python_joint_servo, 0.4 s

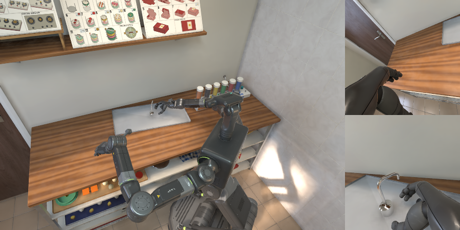R joints 57 54 -72 71 50 -14 83, 658 -350 865, 45 58 -68, 84 -53 11, 57, tips 15 11 124, 24 82 125, 6 82 125, -10 40 66, -22 39 60. L joints 118 66 -100 103 81 -71 38, 511 339 1109, 0 0 -100, -100 0 0, 96, tips 15 12 123, 21 -106 124, 4 -106 125, -13 -107 122, -28 -104 102. Torso joints 302. Base. Camera -106 778 2064, 35 -65 -68, -86 -51 4
right.servo_j([1.001, 0.940, -1.261, 1.233, 0.868, -0.237, 1.448])
right.gripper.move(0.057)
right.move_thumb(0.015, 0.011, 0.124)
right.move_index(0.024, 0.082, 0.125)
right.move_middle(0.006, 0.082, 0.125)
right.move_ring(-0.010, 0.040, 0.066)
right.move_little(-0.022, 0.039, 0.060)
left.servo_j([2.056, 1.156, -1.751, 1.790, 1.409, -1.242, 0.668])
left.gripper.move(0.096)
left.move_thumb(0.015, 0.012, 0.123)
left.move_index(0.021, -0.106, 0.124)
left.move_middle(0.004, -0.106, 0.125)
left.move_ring(-0.013, -0.107, 0.122)
left.move_little(-0.028, -0.104, 0.102)
torso.move(0.302)
base.move(0.000, 0.000, 0.000)

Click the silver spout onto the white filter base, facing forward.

right.servo_j([1.051, 0.849, -1.327, 1.129, 0.944, -0.206, 1.378])
right.gripper.move(0.056)
right.move_thumb(0.016, 0.011, 0.124)
right.move_middle(0.005, 0.082, 0.125)
right.move_little(-0.021, 0.039, 0.060)
left.servo_j([2.057, 1.158, -1.751, 1.792, 1.410, -1.242, 0.669])
